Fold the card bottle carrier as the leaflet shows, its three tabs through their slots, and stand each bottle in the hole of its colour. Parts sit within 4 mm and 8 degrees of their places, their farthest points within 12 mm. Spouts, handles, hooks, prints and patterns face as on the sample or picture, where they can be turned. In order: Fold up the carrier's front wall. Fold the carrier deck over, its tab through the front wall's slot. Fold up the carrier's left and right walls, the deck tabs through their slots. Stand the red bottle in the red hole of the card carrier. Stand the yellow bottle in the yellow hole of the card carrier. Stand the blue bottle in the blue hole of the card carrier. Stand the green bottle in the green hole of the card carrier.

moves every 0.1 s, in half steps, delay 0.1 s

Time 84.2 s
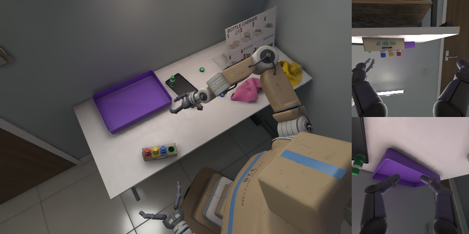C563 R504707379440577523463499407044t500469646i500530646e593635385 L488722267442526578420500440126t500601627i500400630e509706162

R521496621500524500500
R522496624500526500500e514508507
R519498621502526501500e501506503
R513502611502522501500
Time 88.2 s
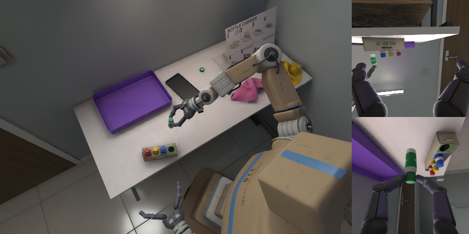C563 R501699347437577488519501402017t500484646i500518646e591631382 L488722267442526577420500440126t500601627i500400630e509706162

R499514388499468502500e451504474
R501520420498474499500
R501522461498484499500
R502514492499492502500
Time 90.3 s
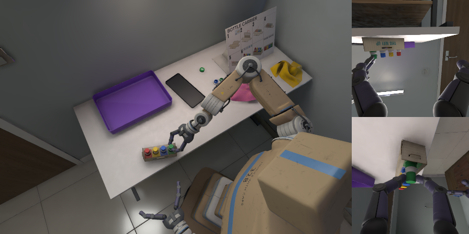C563 R501719323442576470544498410017t500484646i500518646e579644380 L487722267442526578420500440126t500601627i500400630e509706162

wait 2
R502498501t500507497i500491497
R502500501t500501500i500499500
Rt500498500i500502500
R503496499t500496500i500504500
R504488500t500487500i500510500
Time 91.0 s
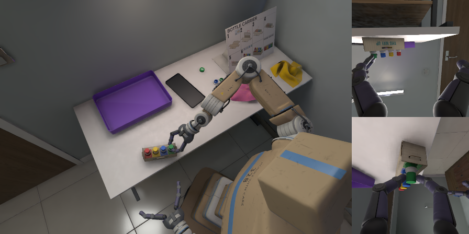C563 R501720323442576470544498410022t500482646i500520646e579644380 L488722267442526578420500440126t500601627i500400630e509706162

R508474502t500486500i500512500
R516454508t500491500i500507500e519464503
R526436511
R535424515
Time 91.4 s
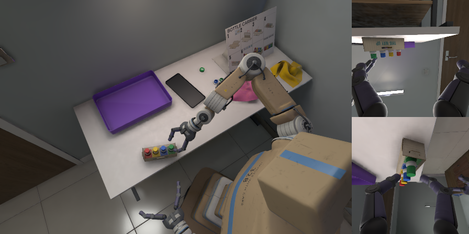C563 R504711325442576470544498410044t500470646i500530646e583638381 L487722267442526578420500440126t500601627i500400630e509706162

R541426520
R536444518
R523466511
R511484505501500498500
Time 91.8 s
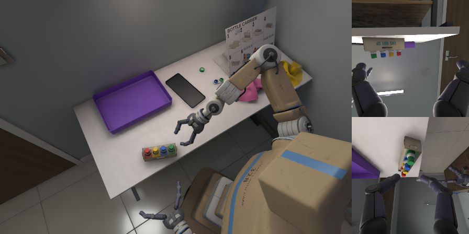C563 R511700328442576470544498410044t500470646i500530646e593632383 L488722267442526578420500440126t500601627i500400630e509706162

hold
R501496498
hold
hold
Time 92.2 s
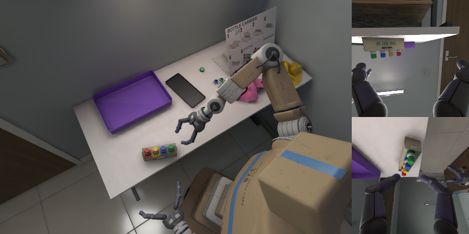C563 R511699329443576470543498410044t500470646i500530646e593631383 L487722267442526578420500440126t500601627i500400630e509706162

hold
hold
R502498496
hold
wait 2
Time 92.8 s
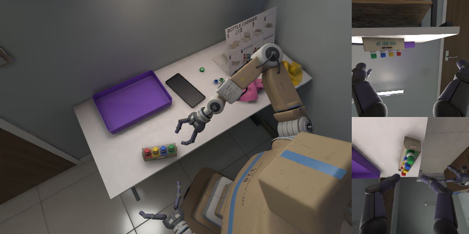C563 R511699328443576470543498410044t500470646i500530646e593631383 L488722267442526578420500440126t500601627i500400630e509706162

hold
hold
hold
hold
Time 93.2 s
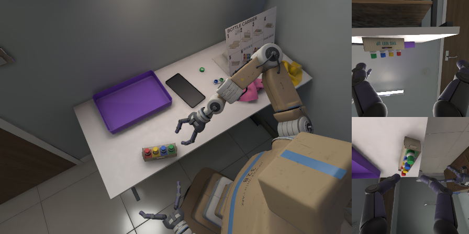C563 R511699328443576470544498410044t500470646i500530646e593631383 L488722267442526578420500440126t500601627i500400630e509706162

hold
hold
hold
hold
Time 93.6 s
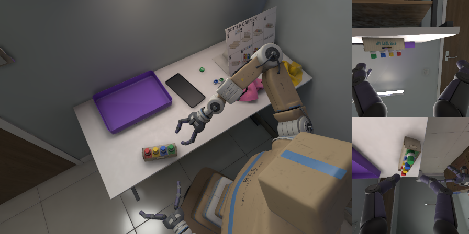C563 R511699328443576470544498410044t500470646i500530646e593631383 L488722267442526578420500440126t500601627i500400630e509706162

done
